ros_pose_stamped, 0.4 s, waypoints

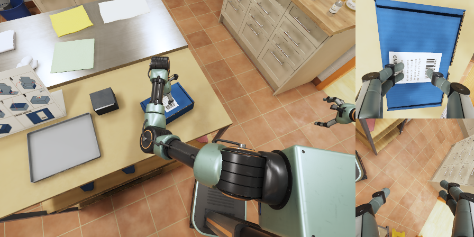R 490 -270 1039, 49 13 -86, 86 -20 46, 103, tips 0 -61 146, 12 60 147, -12 59 147. L 455 502 980, -8 -8 -99, -71 -69 11, 45, tips 0 32 146, 12 -29 146, -12 -30 146. Base. Camera -4 371 1780, 40 6 -91, 18 -98 2
right_pose: {position: {x: 0.4898, y: -0.2698, z: 1.0394}, orientation: {x: 0.737, y: 0.622, z: 0.238, w: 0.113}}
right_gripper: {position: 0.1032}
right_thumb: {thumb_x: 0.0000, thumb_y: -0.0609, thumb_z: 0.1457}
right_index: {index_x: 0.0115, index_y: 0.0596, index_z: 0.1468}
right_middle: {middle_x: -0.0115, middle_y: 0.0592, middle_z: 0.1469}
left_pose: {position: {x: 0.4547, y: 0.5016, z: 0.9799}, orientation: {x: 0.920, y: -0.388, z: -0.022, w: 0.052}}
left_gripper: {position: 0.0446}
left_thumb: {thumb_x: 0.0000, thumb_y: 0.0324, thumb_z: 0.1456}
left_index: {index_x: 0.0115, index_y: -0.0291, index_z: 0.1463}
left_middle: {middle_x: -0.0115, middle_y: -0.0296, middle_z: 0.1462}
base: {forward: 0.0000, left: 0.0000, turn_left: 0.000}

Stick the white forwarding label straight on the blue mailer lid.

right_pose: {position: {x: 0.4914, y: -0.2674, z: 1.0394}, orientation: {x: 0.737, y: 0.622, z: 0.239, w: 0.113}}
right_gripper: {position: 0.1034}
right_index: {index_x: 0.0115, index_y: 0.0599, index_z: 0.1467}
right_middle: {middle_x: -0.0115, middle_y: 0.0589, middle_z: 0.1468}
left_pose: {position: {x: 0.4440, y: 0.5047, z: 1.0049}, orientation: {x: 0.921, y: -0.389, z: -0.015, w: -0.014}}
left_gripper: {position: 0.0667}
left_thumb: {thumb_x: 0.0000, thumb_y: 0.0394, thumb_z: 0.1456}
left_index: {index_x: 0.0115, index_y: -0.0424, index_z: 0.1473}
left_middle: {middle_x: -0.0115, middle_y: -0.0421, middle_z: 0.1472}
base: {forward: 0.0000, left: 0.0001, turn_left: 0.000}
